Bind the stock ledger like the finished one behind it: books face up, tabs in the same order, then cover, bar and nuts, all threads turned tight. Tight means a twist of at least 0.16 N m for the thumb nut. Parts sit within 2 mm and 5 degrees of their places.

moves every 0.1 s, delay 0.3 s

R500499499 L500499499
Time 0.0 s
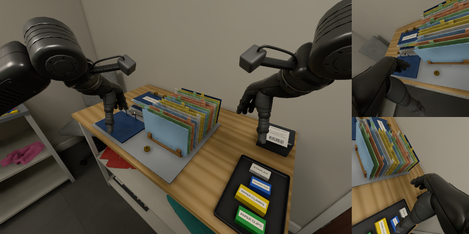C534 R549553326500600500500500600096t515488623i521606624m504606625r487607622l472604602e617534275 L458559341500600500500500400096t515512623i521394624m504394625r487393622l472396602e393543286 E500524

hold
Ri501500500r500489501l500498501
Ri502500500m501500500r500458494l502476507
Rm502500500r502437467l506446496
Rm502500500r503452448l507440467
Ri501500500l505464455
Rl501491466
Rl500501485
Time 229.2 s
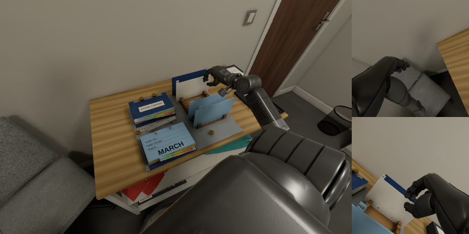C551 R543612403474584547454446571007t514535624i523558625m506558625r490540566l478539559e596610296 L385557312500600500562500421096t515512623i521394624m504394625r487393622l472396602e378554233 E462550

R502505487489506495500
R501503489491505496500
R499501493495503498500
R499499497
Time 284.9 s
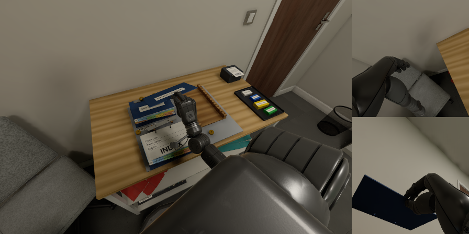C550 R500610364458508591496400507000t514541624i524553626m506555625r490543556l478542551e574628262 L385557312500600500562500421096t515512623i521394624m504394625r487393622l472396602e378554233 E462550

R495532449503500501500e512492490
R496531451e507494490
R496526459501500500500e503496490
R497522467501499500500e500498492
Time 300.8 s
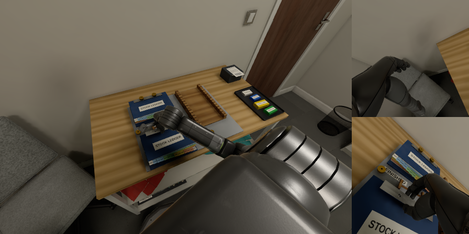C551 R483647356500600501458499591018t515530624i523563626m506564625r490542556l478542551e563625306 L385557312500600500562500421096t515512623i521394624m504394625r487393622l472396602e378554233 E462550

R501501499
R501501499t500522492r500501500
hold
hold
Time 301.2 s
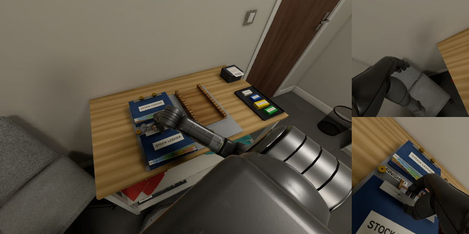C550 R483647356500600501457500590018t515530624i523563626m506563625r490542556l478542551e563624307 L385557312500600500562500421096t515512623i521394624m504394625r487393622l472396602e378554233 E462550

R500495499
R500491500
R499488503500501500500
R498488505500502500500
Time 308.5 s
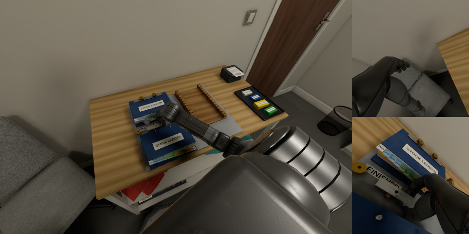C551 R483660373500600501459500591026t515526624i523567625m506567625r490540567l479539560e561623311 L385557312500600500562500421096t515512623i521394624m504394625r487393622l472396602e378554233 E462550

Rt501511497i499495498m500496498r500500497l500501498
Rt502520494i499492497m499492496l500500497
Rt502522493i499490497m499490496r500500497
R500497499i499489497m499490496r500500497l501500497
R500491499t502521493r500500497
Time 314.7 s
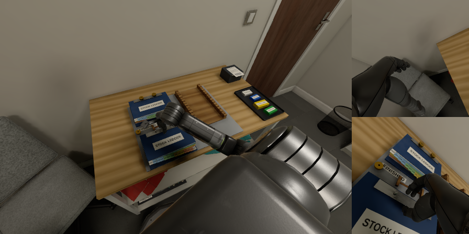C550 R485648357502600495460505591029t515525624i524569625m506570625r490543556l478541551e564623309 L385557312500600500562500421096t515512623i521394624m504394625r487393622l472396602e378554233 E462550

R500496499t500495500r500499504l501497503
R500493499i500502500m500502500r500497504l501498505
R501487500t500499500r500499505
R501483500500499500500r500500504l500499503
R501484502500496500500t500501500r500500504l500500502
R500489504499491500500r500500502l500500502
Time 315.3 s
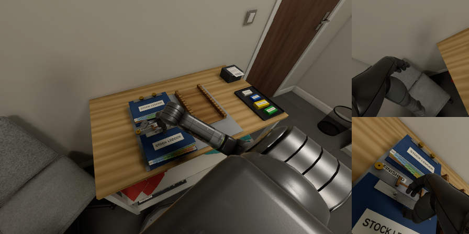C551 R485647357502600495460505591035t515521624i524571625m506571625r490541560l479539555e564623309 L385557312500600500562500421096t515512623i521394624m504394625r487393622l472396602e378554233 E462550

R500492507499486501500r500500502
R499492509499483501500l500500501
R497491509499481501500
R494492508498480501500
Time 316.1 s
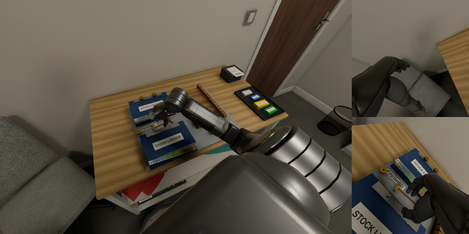C551 R484639362503600493431507572035t515521624i524572625m506572625r490541566l478539559e567615319 L385557312500600500562500421096t515512623i521394624m504394625r487393622l472396602e378554233 E462550

R484495503499480502500
R483496502499480502500
R481497501500480502500
R480497500500480502500
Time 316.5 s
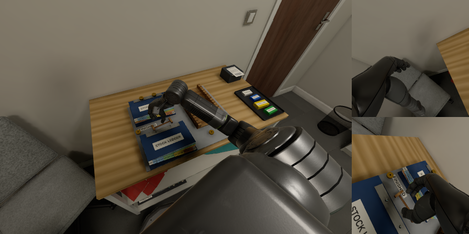C551 R479637364503600493416506554035t515521624i524572625m506572625r490541566l478539559e565613323 L385557312500600500562500421096t515512623i521394624m504394625r487393622l472396602e378554233 E462550

R479498500500479502500
R479499499500480502500
R479501498501480502500
R479501497501480502500
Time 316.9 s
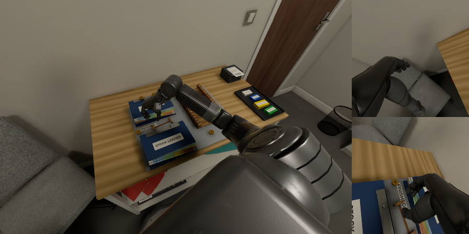C551 R471636365502600493403504525035t515521624i524572625m506572625r490541566l478539559e557610329 L385557312500600500562500421096t515512623i521394624m504394625r487393622l472396602e378554233 E462550

R479502496501480502500
R480503496501480502500
R482505496501480501500
R484505496501480501500
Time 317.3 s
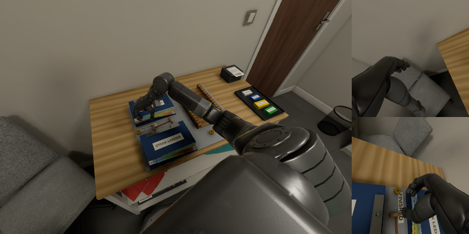C551 R462637364502600494400502498035t515521624i524572625m506572625r490541566l478539559e548608333 L385557312500600500562500421096t515512623i521394624m504394625r487393622l472396602e378554233 E462550

R486506495501480502500
R488506494502480502500
R490507495502480502500
R492508495502480501500
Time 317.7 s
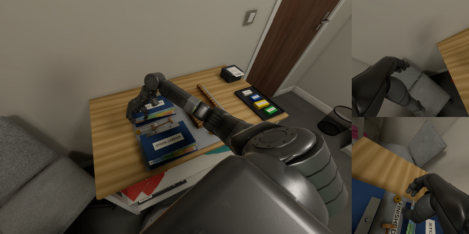C551 R455639363502600495404500470035t515521624i524572625m506572625r490541566l478539559e539606335 L385557312500600500562500421096t515512623i521394624m504394625r487393622l472396602e378554233 E462550

R495508495502481501500
R497507495502483501500
R500506496501486500500
R501504497501490500500
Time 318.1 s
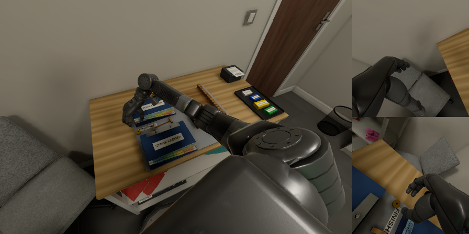C551 R452642362500600498414499448035t515521624i524572625m506572625r490541566l478539559e533604335 L385557312500600500562500421096t515512623i521394624m504394625r487393622l472396602e378554233 E462550

hold
R501500499500498500500
hold
hold
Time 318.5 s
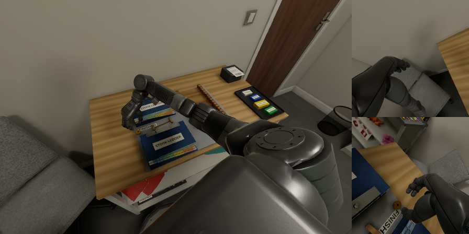C551 R451645360500600500426500432035t515521624i524572625m506572625r490541566l478539559e529602336 L386557312500600500562500421096t515512623i521394624m504394625r487393622l472396602e378554233 E462550

R501509501
R502519501
R502527501
R501526500
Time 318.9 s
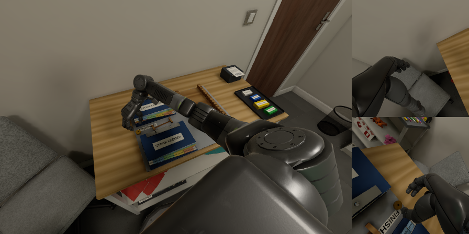C551 R451645360500600500428500431035t515521624i524572625m506572625r490541566l478539559e528602336 L385557312500600500562500421096t515512623i521394624m504394625r487393622l472396602e378554233 E462550

R501522499
R501515499
R501510499
R501508499
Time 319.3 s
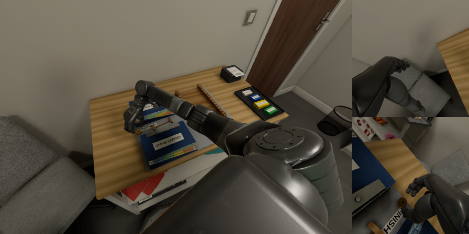C551 R451655361500600499428500431035t515521624i524572625m506572625r490541566l478539559e527604334 L385557312500600500562500421096t515512623i521394624m504394625r487393622l472396602e378554233 E462550

R501505499
hold
hold
hold
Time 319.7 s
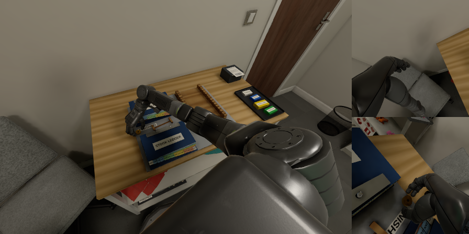C551 R451660361500600499428500431035t515521624i524572625m506572625r490541566l478539559e526605333 L386557312500600500562500421096t515512623i521394624m504394625r487393622l472396602e378554233 E462550

Rt500504500i500494500m500495500
Rt500510500i500490500m500490500
Rt500504500i500498500m500498500
Rt501517496i499492498m500493498r500500498l501501499
Rt503530489i498486495m499487494r500500497l501501497
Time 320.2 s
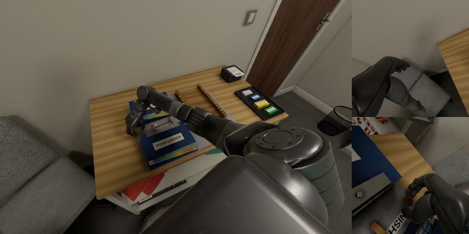C551 R451661361500600500428500431030t515524624i524568625m506569625r490541566l478539559e526605333 L385557312500600500562500421096t515512623i521394624m504394625r487393622l472396602e378554233 E462550

Rt504536483i497480492m499482491
R500493499t504534484r500500497l501500498
R500484499t504534484i497479492m500482492r500500497l500500498
R500473500t504533485m500484493l500500498
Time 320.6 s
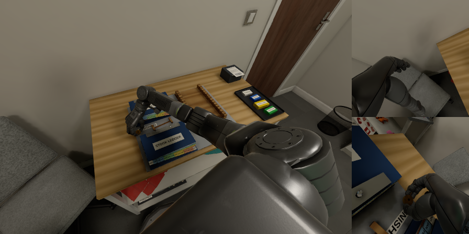C551 R451661361500600500428500431018t515531623i524565625m506564624r490541563l479540557e526605333 L385557312500600500562500421096t515512623i521394624m504394625r487393622l472396602e378554233 E462550

R501467500t503531486i497481493m499485494r500500497l500501498
R504464499500498500500t503527489i497484495m499487495l500501498
R509464497500496500500t502521492i497487496m499490496r500501497l500501498
R518465493500491501500m500490496l500501498
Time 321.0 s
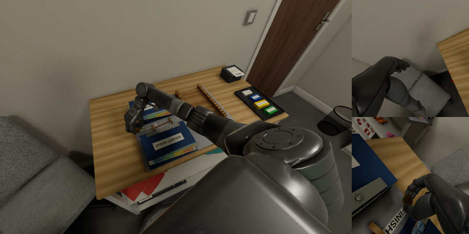C551 R451654361500600500428500431018t515531624i525564625m507564624r490540560l479540554e527604334 L386557312500600500562500421096t515512623i521394624m504394625r487393622l472396602e378554233 E462550

R530466489499487501500
R540472486499484500500t502521493r499501499l500501499
R546478485499484500500
R544486485500485500500t503523492m500489496r500501499e533496504
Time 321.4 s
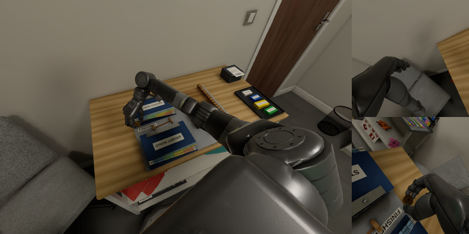C551 R458639359499600500435499424019t515531623i523565625m506564624r490541557l478541552e534601337 L386557312500600500562500421096t515512623i521394624m504394625r487393622l472396602e378554233 E462550

R536494487500487499500e530492505
R524502491500491499500e521492504
R512508495e510497502
R503509498t502520494i499488497m499491497r499501500
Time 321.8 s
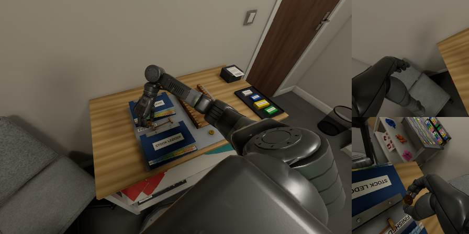C551 R472633354499600500450500413019t515530624i523565625m506564624r490542556l478542551e543601338 L385557312500600500562500421096t515512623i521394624m504394625r487393622l472396602e378554233 E462550

Rt501515495i499490497m499494497
hold
Rt501515496i498491497m500494498
hold
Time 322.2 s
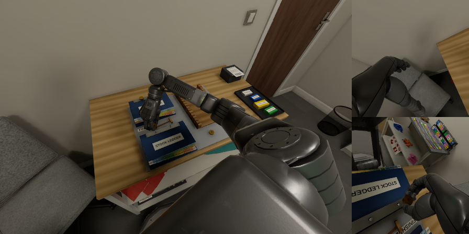C551 R477636352500600500455500411019t515530624i524565625m506564625r490543556l478542551e549600339 L385557312500600500562500421096t515512623i521394624m504394625r487393622l472396602e378554233 E462550

R500500499t502518495i499490497m500493498
R500505500500500499500
R501511500499500498500
R501513500t501516495i498491497
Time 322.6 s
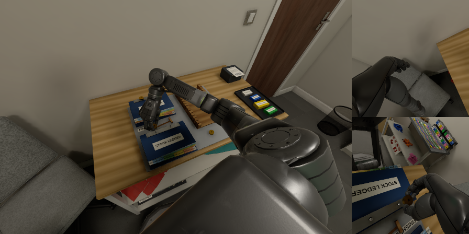C551 R476636352500600500455500411019t515530624i524564625m506564625r490543556l478542551e549600339 L385557312500600500562500421096t515512623i521394624m504394625r487393622l472396602e378554233 E462550

R501513500499500499500
R500510500
R500508500
R500505499
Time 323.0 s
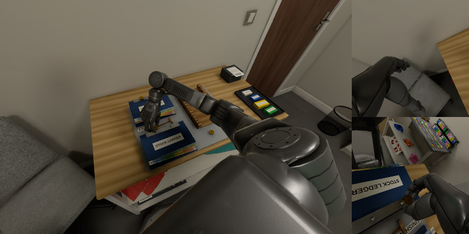C551 R477640353502600499455499411019t515530624i524564625m506564625r490543556l478542551e548600338 L385557312500600500562500421096t515512623i521394624m504394625r487393622l472396602e378554233 E462550

R500504499
hold
R500501499
hold
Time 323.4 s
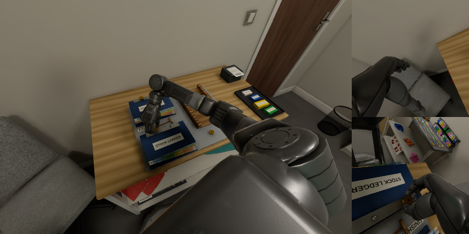C551 R477643353502600498455499411019t515530624i524564625m506564625r490543556l478542551e548601338 L385557312500600500562500421096t515512623i521394624m504394625r487393622l472396602e378554233 E462550

R501500498
R502499499
R502499500
R501500500
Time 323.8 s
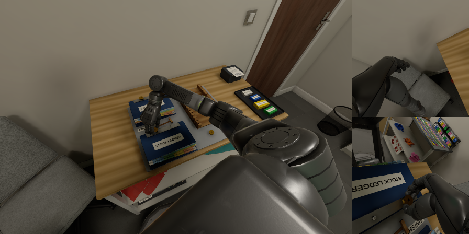C551 R476644353502600498455499411019t515530624i524564625m506564625r490543556l478542551e548602337 L385557312500600500562500421096t515512623i521394624m504394625r487393622l472396602e378554233 E462550

R500500499
hold
hold
R500500499501500501500
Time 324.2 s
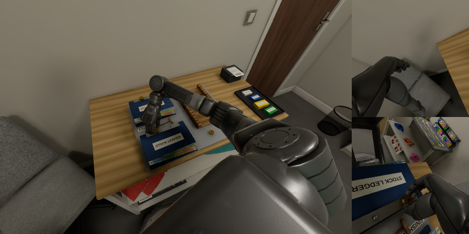C551 R477645353502600498455499411019t515530624i524564625m506564625r490543556l478542551e548602338 L385557312500600500562500421096t515512623i521394624m504394625r487393622l472396602e378554233 E462550

R500501499502500502500
R501502499
R501502499501503501500
R500501499500523500500
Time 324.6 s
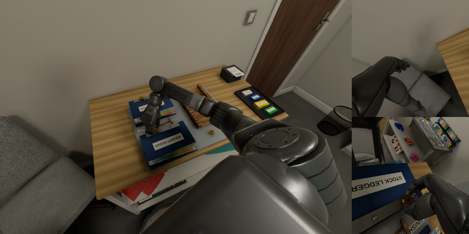C551 R477645353501600499455500411019t515530624i524564625m506564625r490543556l478542551e548602337 L385557312500600500562500421096t515512623i521394624m504394625r487393622l472396602e378554233 E462550

R501501500500545500500t502517494
R501501500500559500500t502520493i498489497m500492497
R502501500500561500500t503522492i498488496m500491496
R501501500500562500500t503525491i498486496m500489496
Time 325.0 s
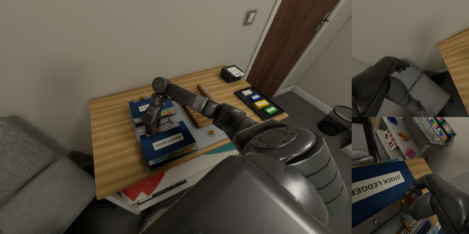C551 R477646353501600500432500427019t515530624i524564625m506563625r490543556l478542551e556604334 L385557312500600500562500421096t515512623i521394624m504394625r487393622l472396602e378554233 E462550

R501501500501562500500e528515472
R501501500501562500500
R502501500501562501500t503524491m500490496e498530465
R502501500501562501500
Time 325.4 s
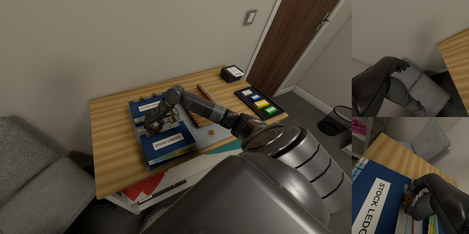C550 R477646353501600500400501500018t515530624i524564625m506563625r490543556l478542551e570609325 L385557312500600500562500421096t515512623i521394624m504394625r487393622l472396602e378554233 E462550

R502501500501562500500t503522492i498487496m500491496
R502500500500563499500
R502500500500563499500t502521493i497488496
R502500500500563499500i497488496m499492497
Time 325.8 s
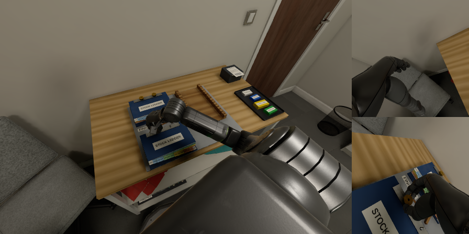C550 R477646353500600500432500573018t515530624i524564625m507563625r490543556l478542551e565621312 L385557312500600500562500421096t515512623i521394624m504394625r487393622l472396602e378554233 E462550

R502500500501559499500t501516495i498491497m499494498
R501500499501536499500t500506498i500497499m500498499
R501500499501508499500t500500499i501501500m501501500
R502500500500476500500t500499500i501501500m501501500
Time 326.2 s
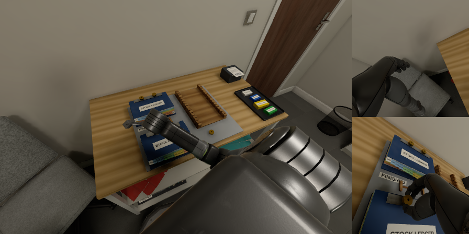C550 R477646353499600499499501600019t516530624i524564625m506563625r490543556l478542551e549629303 L385557312500600500562500421096t515512623i521394624m504394625r487393622l472396602e378554233 E462550

R502500500500454500500t500499500i500502500m500502500e549491517
R501499500500442500500t500498500i500502500m500503500
R501498499500439500500i500502500
R500498499499439501500m500501500
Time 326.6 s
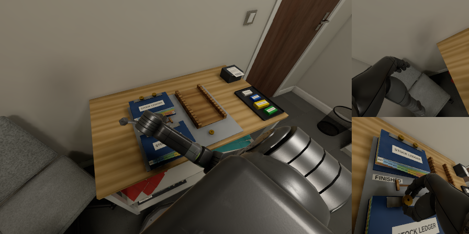C550 R477646353500600500490500600023t515527624i525566625m507565625r490543556l478542551e548629302 L385557312500600500562500421096t515512623i521394624m504394625r487393622l472396602e378554233 E462550

R500498499499438501500r500499502l500499501
R500498500499439501500i499500500r500500503l500500503
R500498500499439501500
R500498500499439502500r500500502l500500502e500472532
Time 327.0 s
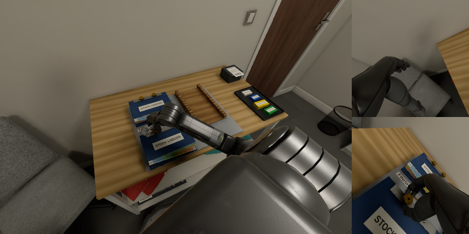C550 R477646353501600500427501568027t515526624i525569625m507567625r490543556l478542551e564622311 L385557312500600500562500421096t515512623i521394624m504394625r487393622l472396602e378554233 E462550

R499497500499438502500r500499501
R499497499499439502500
R499497498500439501500l501499500
R500498499500440501500
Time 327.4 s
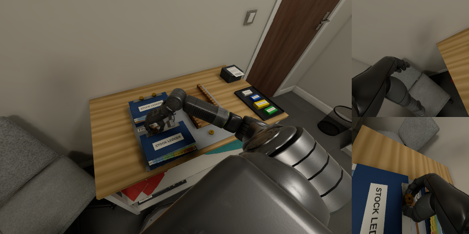C551 R477646353501600500400501493027t515526624i524569626m507568625r490543560l478542554e571608325 L385557312500600500562500421096t515512623i521394624m504394625r487393622l472396602e378554233 E462550

R499498499500439500500
R499498499500439500500
R500498499500443500500t500500501i500497500m499501501r500498506l501499505e454477519
R501498499500465500500t500503501i500494500
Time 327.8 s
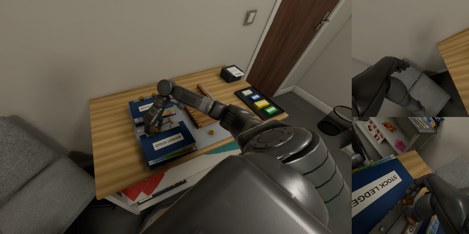C551 R477646353500600500438500422027t515526624i524569626m507568625r490542560l478541554e558603335 L385557312500600500562500421096t515512623i521394624m504394625r487393622l472396602e378554233 E462550

R501498500500493500500m500501500
R501500499500525500500t500501500i500499500m500498500e520503498
R502500499500547500500t500508497i499496498m500494498r500500499l500500499
R502499499500557500500t502516495i498492497m500491497r500500497l500500497
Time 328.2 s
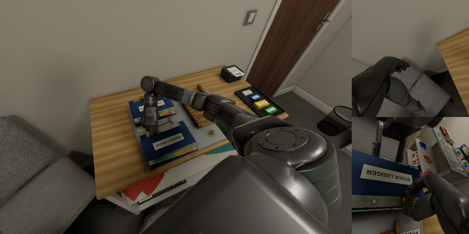C551 R477646353500600500494500400025t515527625i524565626m506569626r490540565l479539559e542596342 L386557312500600500562500421096t515512623i521394624m504394625r487393622l472396602e379554233 E462550

R501499499500560500500t502520493i498490497m500491496
R500498500501561501500t503521493i498490497m499489496r500500497l501501498
R500498500501561501500t503522492i498488496m499488495r500500497l501501498
R500498500501560501500l501501498e535512475
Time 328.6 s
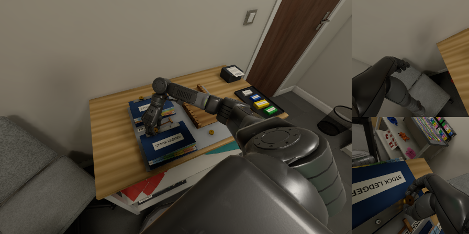C551 R477646353501600500431501428019t515531623i524563625m506566625r490540563l478540557e558599338 L385557312500600500562500421096t515512623i521394624m504394625r487393622l472396602e378554233 E462550

R500498500500558501500t502520493i498489497r500501497l500500498e520526467
R500498501500559501500t501518494m500489496l500500498e508533465
R501498501501559500500t501517494i499491497m500491496r500501497l500500498
R501498501501559499500t500515495m500491497l500501498
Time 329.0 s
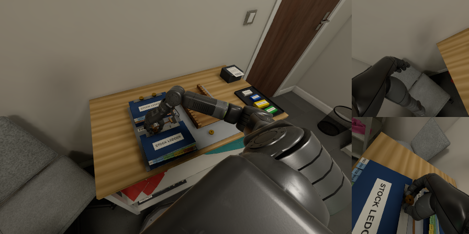C550 R477646353500600500400500500018t516531623i523563625m506565625r490540560l479541554e573605328 L385557312500600500562500421096t515512623i521394624m504394625r487393622l472396602e378554233 E462550

R501498501501560499500t500514495i499492497m500492497r500501498l500501498e468537467
R501498501501561500500t500513496
R502498501501561500500r500501499
R502498501501561499500t500514496r500502499
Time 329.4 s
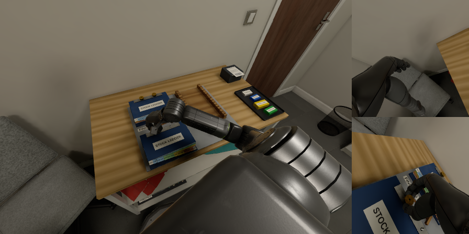C550 R477646352500600499423501564018t516531623i524564625m506566625r490541557l478541552e571614319 L385557312500600500562500421096t515512623i521394624m504394625r487393622l472396602e378554233 E462550

R503498501501560499500t500515495
R503498500501543499500t500518495i498490498m499490497e455507489
R503498500501520499500
hold
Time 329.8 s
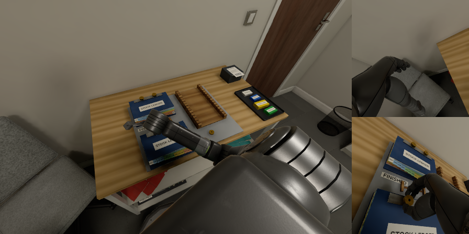C550 R477646353499600499506501600019t516530624i524563625m506565625r490543556l478542551e545628304 L385557312500600500562500421096t515512623i521394624m504394625r487393622l472396602e379554233 E462550

Rt500515495i499492497m500491496
Rt499512496i499494498m500493497
Rt499507498i499496499m500496499
R502499499500496499500t500501500i499499500m500499500
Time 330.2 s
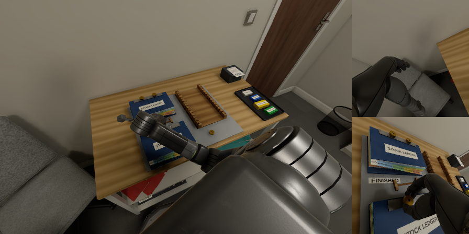C551 R477646352499600500524500597018t516530624i524563626m506565625r490543556l478542551e540629303 L386557312500600500562500421096t515512623i521394624m504394625r487393622l472396602e379554233 E462550

R502499498500486499500t500499500i500501500m500501500
R502500499500468500500i500501500m500501500
R502500500500453500500t499498500i500501500m500502500
R501499500500445500500t499498500i499501500m500502500e556482523
R501499499500443500500t499497500i499502500
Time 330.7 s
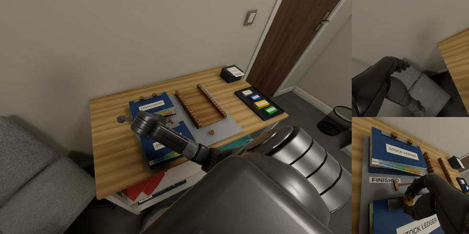C551 R477646352500600500518500598021t517529624i524565626m506566626r490543556l478542551e542629304 L386557312500600500562500421096t515512623i521394624m504394625r487393622l472396602e379554233 E462550

R501499499500443500500t500498500
R501499499499443500500t500499500i500502500r500499502l500499501
R500498499499443501500t499500500i500501499r500498506l501498505
R500498499499443501500r500499504l500499504
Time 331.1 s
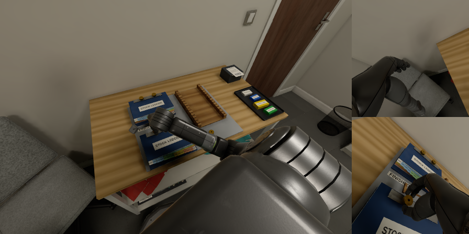C550 R476646353501600500453500588026t516526624i524567626m506568626r490543556l478542551e560623311 L385557312500600500562500421096t515512623i521394624m504394625r487393622l472396602e378554233 E462550

R501498499500444502500r500497504l500499503
R501498500500444502500r500498504l500500502e493478525
R500498500499443502500
R499498499499444501500l501500502
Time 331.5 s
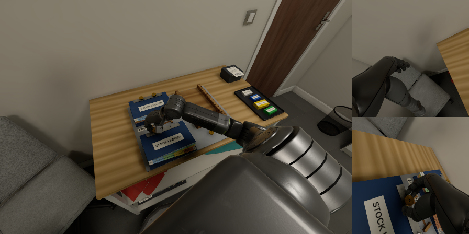C551 R476646352502600500405502533028t515525624i524569625m506569626r490542560l478540555e572610323 L385557312500600500562500421096t515512623i521394624m504394625r487393622l472396602e378554233 E462550

R500498499500444501500r500500502
R500498499500445501500l500500502
R500498499500445500500r500501501
R500498499500445500500
